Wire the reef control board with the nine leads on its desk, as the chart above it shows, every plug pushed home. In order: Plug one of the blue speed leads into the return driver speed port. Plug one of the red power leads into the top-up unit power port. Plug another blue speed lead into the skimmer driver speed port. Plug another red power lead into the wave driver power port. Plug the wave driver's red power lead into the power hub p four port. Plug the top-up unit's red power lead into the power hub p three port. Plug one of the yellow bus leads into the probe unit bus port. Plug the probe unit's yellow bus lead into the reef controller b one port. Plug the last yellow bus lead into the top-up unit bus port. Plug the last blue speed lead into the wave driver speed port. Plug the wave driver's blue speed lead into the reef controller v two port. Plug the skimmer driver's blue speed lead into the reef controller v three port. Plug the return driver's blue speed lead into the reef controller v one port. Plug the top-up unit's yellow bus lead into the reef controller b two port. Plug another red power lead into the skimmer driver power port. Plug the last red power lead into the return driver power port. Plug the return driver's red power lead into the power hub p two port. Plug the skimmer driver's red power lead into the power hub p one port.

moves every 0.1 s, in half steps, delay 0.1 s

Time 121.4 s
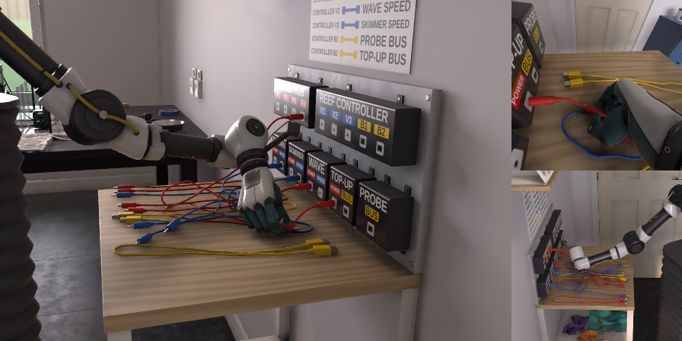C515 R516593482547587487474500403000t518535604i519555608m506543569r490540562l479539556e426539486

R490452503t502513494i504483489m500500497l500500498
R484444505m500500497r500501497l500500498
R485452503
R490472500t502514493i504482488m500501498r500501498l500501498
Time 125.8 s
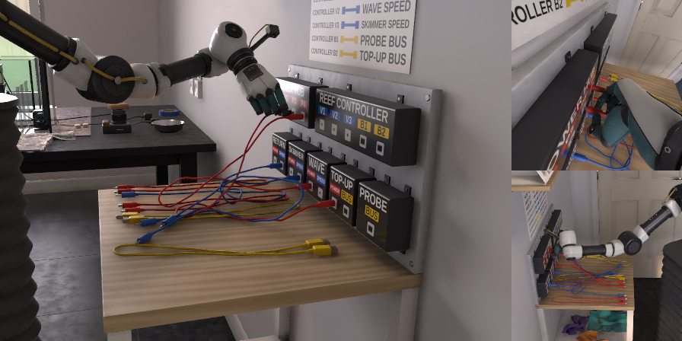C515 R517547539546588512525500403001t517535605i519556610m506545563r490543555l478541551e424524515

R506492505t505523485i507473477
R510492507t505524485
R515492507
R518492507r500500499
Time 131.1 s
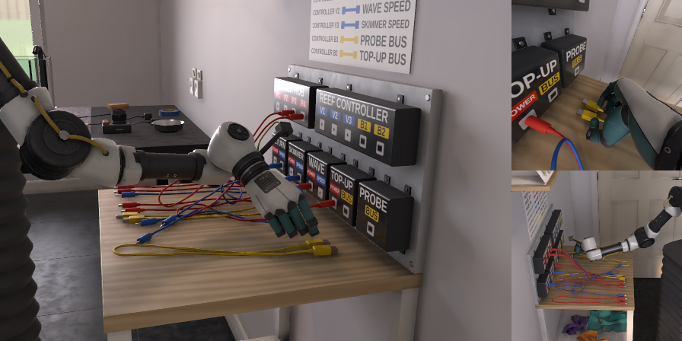C515 R526588465551586500531481407014t517527606i517567608m506544574r490540566l479539560e419546458

R504518502
R500510500
R497508502500498500500
R493506510501494502500
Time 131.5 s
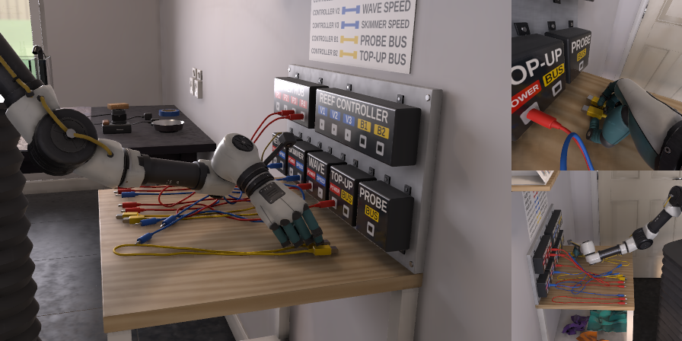C515 R528592466552585500531480407014t517527606i517567607m506544574r490540566l479539560e420545461

R489504518502488503500
R487508522512484506500
R485508521520484507500i500500501
R486506518524486510500
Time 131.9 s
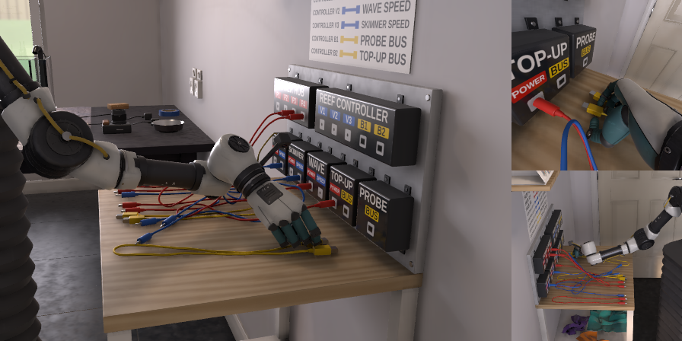C515 R527593468551586503537482409013t517527606i517567608m506544574r490540566l479539560e418546459

R488508514524490512500
R492510503515498511500
R501504494506504505500
R501500494
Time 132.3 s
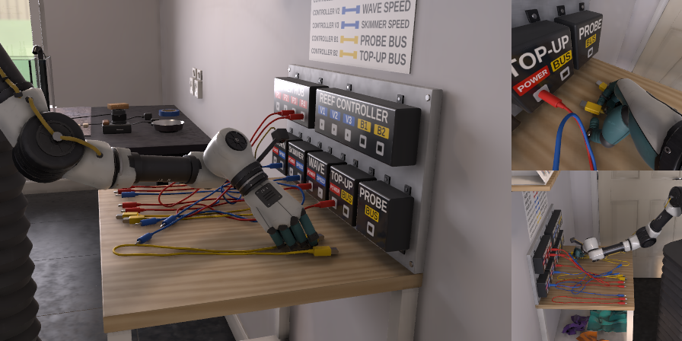C515 R525594472545587521545499411013t518527606i518566608m506544574r490540566l479539560e418546454

hold
hold
Rt500505501i500495500
hold
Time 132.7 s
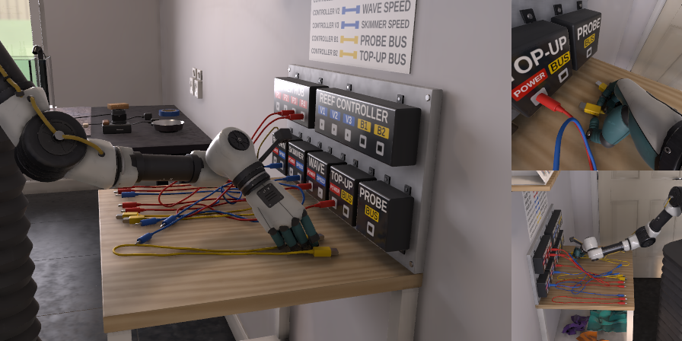C515 R525594472544587521543499410013t518527606i518566608m506544574r490540566l479539560e418546454

Rt500504500i501495500
Rt500503500i501495500
Rt499502500i500495500
Rt499499500i499500500
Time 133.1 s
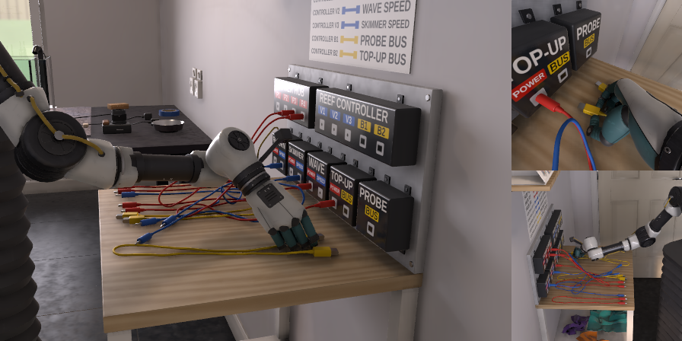C515 R525594471544587521543500410006t518531606i518560608m506544574r490540566l479539560e418546454

Rt500505497i501494496m500500499r500500499l500500499
Rt501513493i503488492m500500497r500500497l500500497
R498498501t502518490i504483489
R498488501t501517491m500500497r500500497l501500497
R498476501t501518490i502481488m500500497r500500497
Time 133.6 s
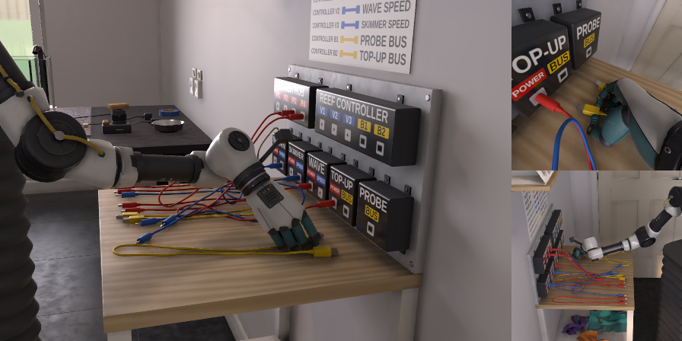C515 R525594471544587521543500410004t519533606i520559607m507544571r490540563l479539557e418546454

R496464501t501517491i504482490m500500497l501501498
R492456499t500513493i503486492m500500497r500500497l500500498
R486448495t499508496i502490495m500500497l500500498
R484446495m500500497r500501497l500500498
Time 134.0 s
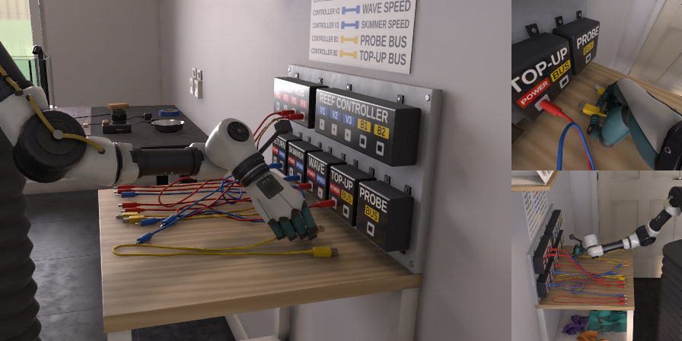C515 R525589471544587521543500410004t519533607i518559608m507544568r490540560l479540555e418545451

R489462498m500500497l500501498
R496482501r500501498
Rm500501498r500501498l500501499
R498496501l500501499
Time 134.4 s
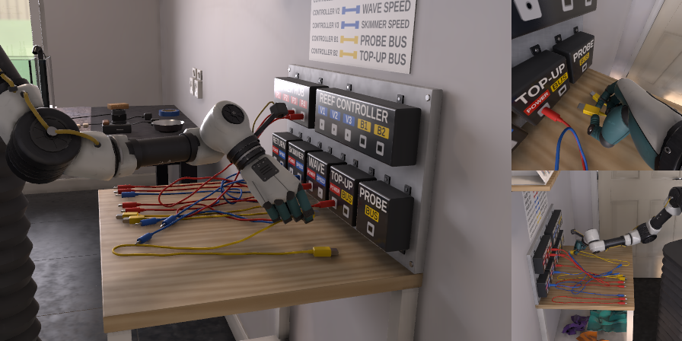C515 R523582470544587521543499410004t518533607i518559609m507544564r490541557l479540552e418544447

Rr499501499
R499484498502506499500
R502464496502514499500
R514462495500520500500
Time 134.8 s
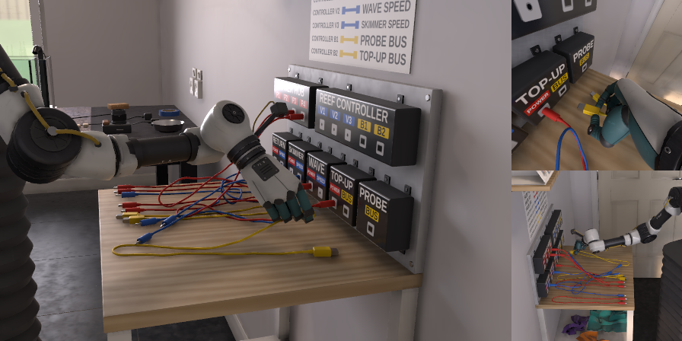C515 R523581470545587520542500409004t518533607i518559609m507545563r490542556l478541551e419544447

R529480499501524502500
R536508506501520502500
R535524511
R523524511t500509495i502489493r500501500
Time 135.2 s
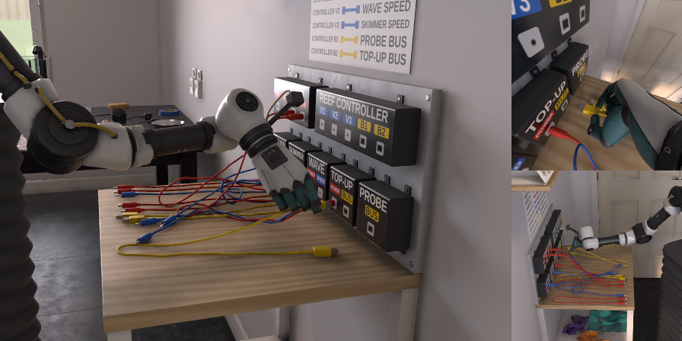C515 R528577470547587515528501404004t518533607i518559609m507545563r490542556l478541551e424542455

R509510506t501511494i503487492
Rt501510495i503488493
R497496500t500508496i500490494
hold
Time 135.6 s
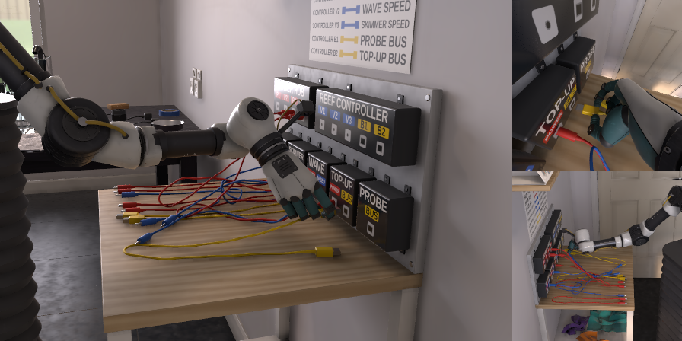C515 R532581471547587514527501404004t518533606i523558608m507545563r490543556l478541551e426541460

Rt501508496
hold
hold
R504496502497498500500
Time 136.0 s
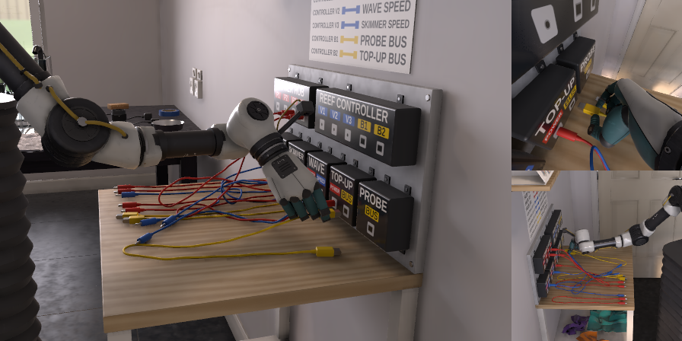C515 R532581471547587514527501404004t518533607i518559608m507545563r490543556l478541551e426541460

R510496503494498499500
R515496507
R515496507
R509492506
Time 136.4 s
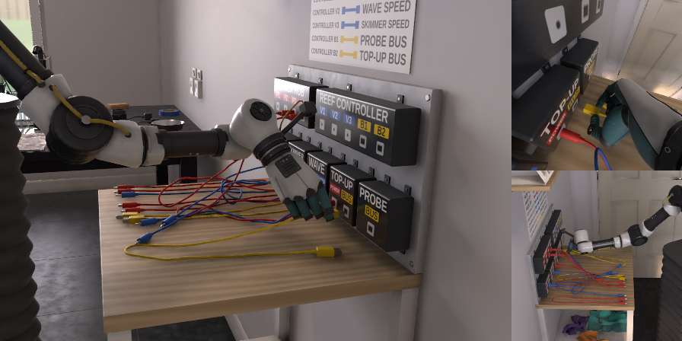C515 R533581471547587513528499404004t518533607i518559608m507545563r490543556l478541551e427540463

R504490505
R506490505t501510494i503488493
R508496504t501512494i503486492
Rt501514492i502485490
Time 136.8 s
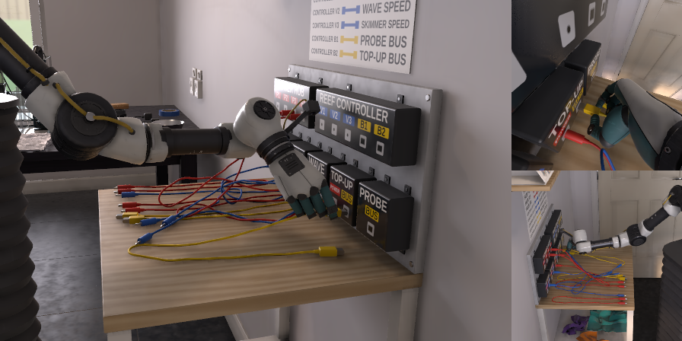C515 R535581472547588512528498404004t518533606i519559608m507545563r490543556l478541551e429539465

Rt503516492i502483489
Rt503517490i503481487
Rt504518489
hold
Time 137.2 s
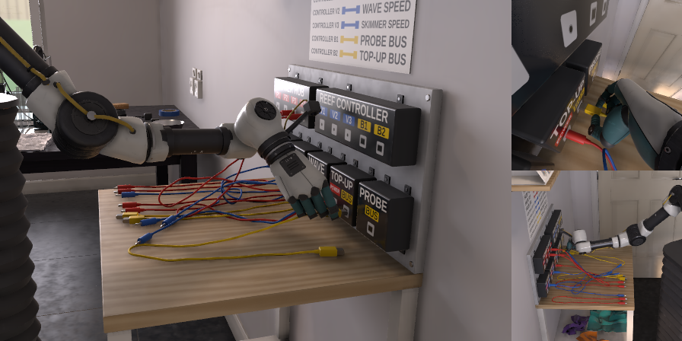C515 R536581472547587512528498404004t517533606i518559608m507545563r490543556l478541551e429539466

hold
R498494501
R492494499
R485498496
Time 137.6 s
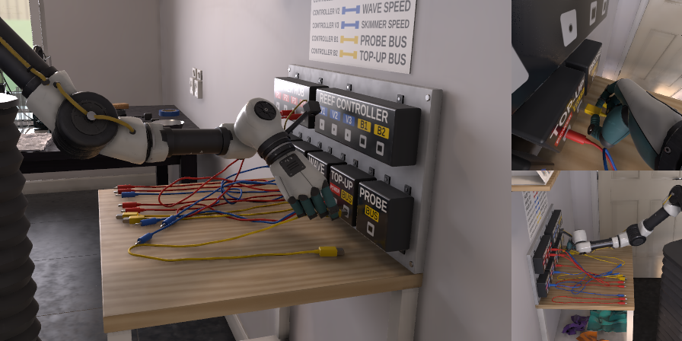C515 R535581472547587512528498404004t518533606i519559608m507545563r490543556l478541551e429539465

R481502491t501516491i503482488
R484502492t501511494i502486491m500501499r500501499l500501499
Rt500507496i501490494
hold
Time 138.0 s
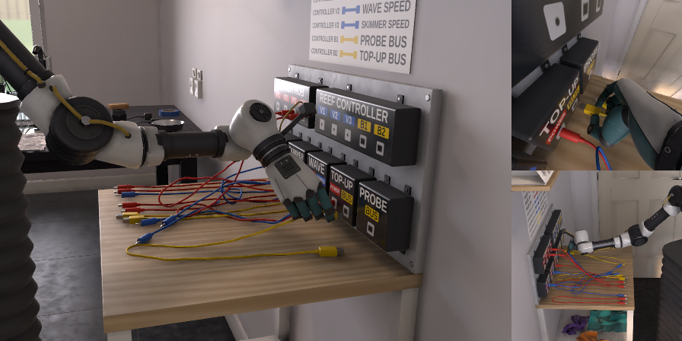C515 R533582471547587512528498404004t519533606i519559608m507545563r490543556l478541551e427541462

Rt501507497
Rm500500501
hold
R498494501500496500500
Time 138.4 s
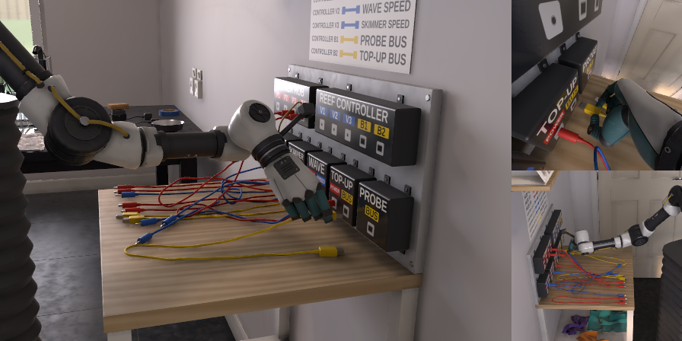C515 R533582471547587512528498404005t519533607i518559608m507546562r490544555l478542550e426541462

R504492505500490500500
R509492506497486500500
R512492506
R511494505
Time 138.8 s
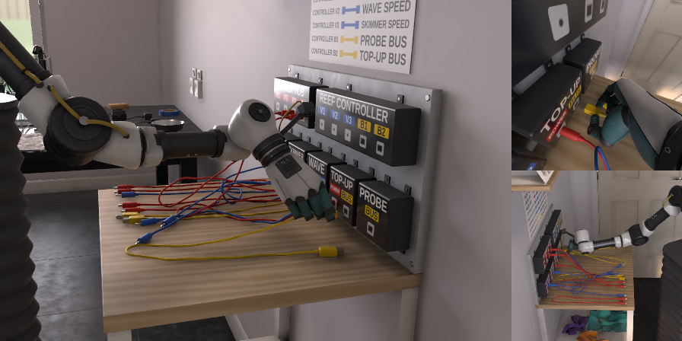C515 R534581472546588514534498406005t519533607i518559608m507546563r490544555l478542550e427541461

R506492505
R504492505t501508496l501500501
R506492505t501511495i502488493r500500501
R508496504t501513493i503486491m500499500
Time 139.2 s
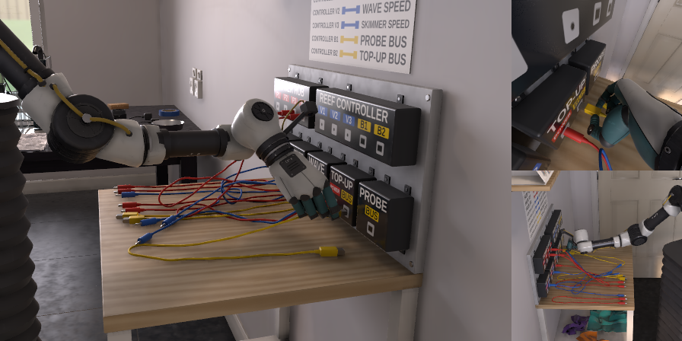C515 R535581472546588514535497406005t518532607i518559608m507546563r490544555l478542550e428540463

Rt502515492i504484490
Rt503517491i504483489
Rt503519489i504481487
hold
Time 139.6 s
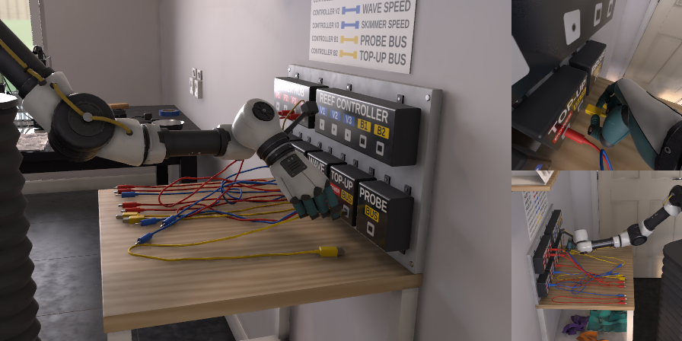C515 R536581472546588514535497406004t517533607i518559608m507545563r490544556l478542551e428540463

hold
R497496502
R490496500
R485502496
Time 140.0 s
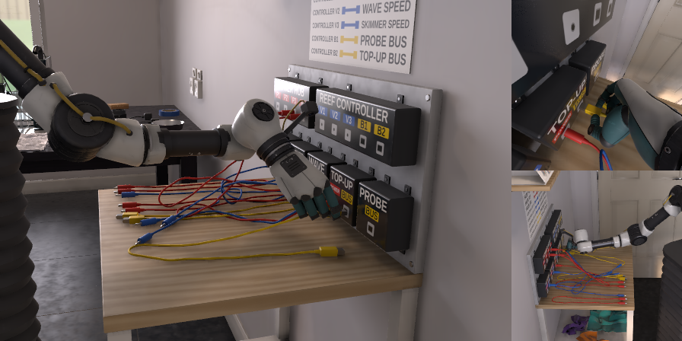C515 R536581472546587515535497406004t518533606i519559608m507545563r490544556l478542551e428540463

R482504493t502515492i503484490r500500499l500500499
Rt502510495i502488493m500501499
Rt501508496i501490494
Ri502490494
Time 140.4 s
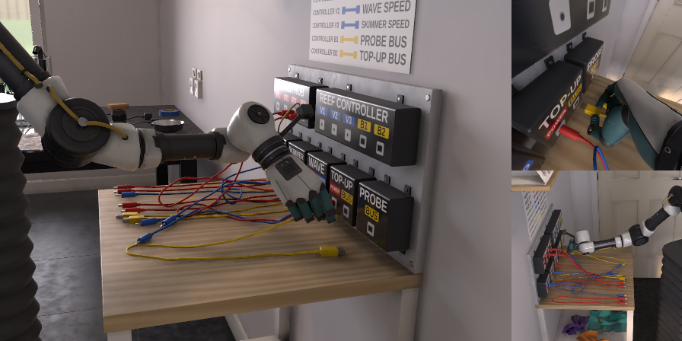C515 R533582471546588515535497406004t519533607i519559608m507545562r490543556l478542550e426541460

R497496500
hold
R500496500
R507496500503500500500
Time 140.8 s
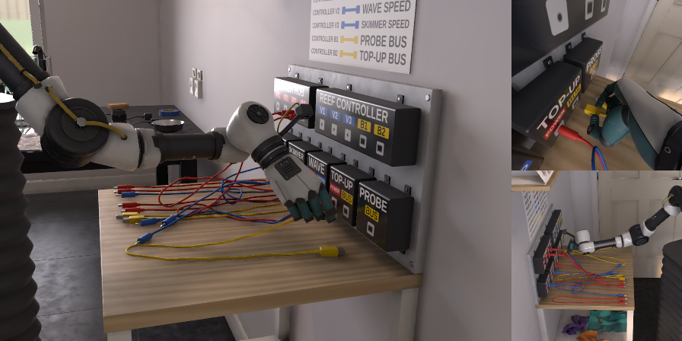C515 R533582471546588515535497406005t519532607i519559608m507546562r490543555l478542550e426541460

R511496502
R511496502
R506494505
R504492505
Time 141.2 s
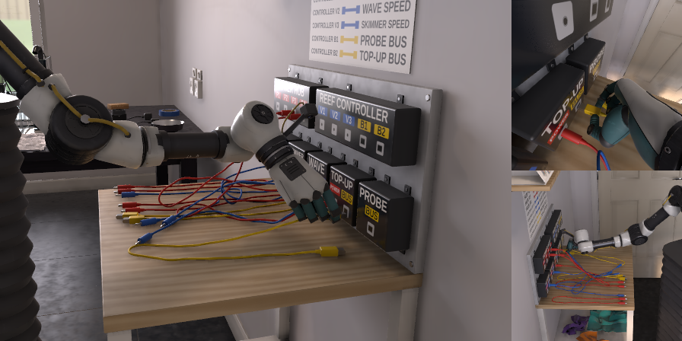C515 R536582471546588516535499406005t519532607i519559608m507546562r490543555l478542550e427540461

R505488506t501510495i501488493m500499501l500500501
R506490508t502512494i502486492
R506492508t503514493i504485491
Rt503516491i504483489
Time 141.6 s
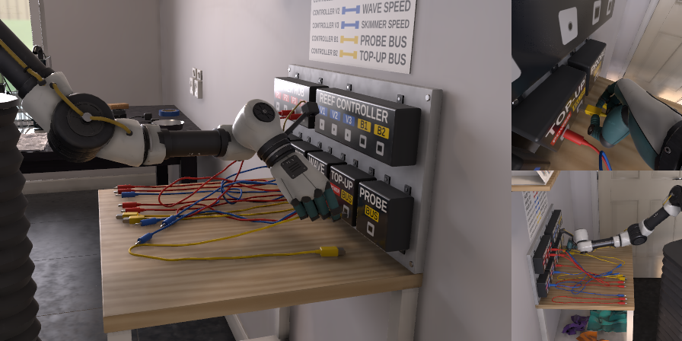C515 R536581472546588515535498406004t518533607i518559608m507545563r490543555l478542551e428539463

Rt503518490i504482488
Rt503519489i505481487
hold
hold
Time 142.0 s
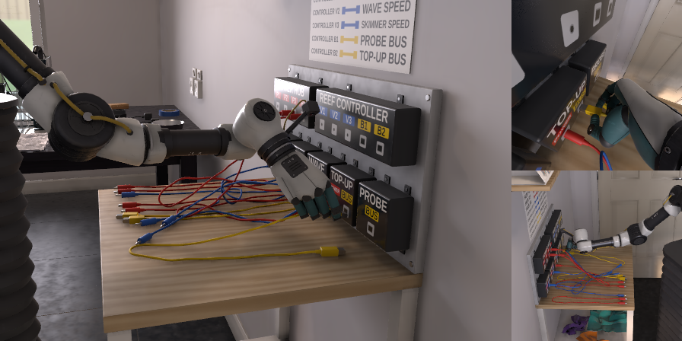C515 R536581472546588515535498406004t518533606i518559608m507545563r490543555l478542551e428539463

R497496502
R488496501
R483502497
R482502493t501515492i503484490l501500499
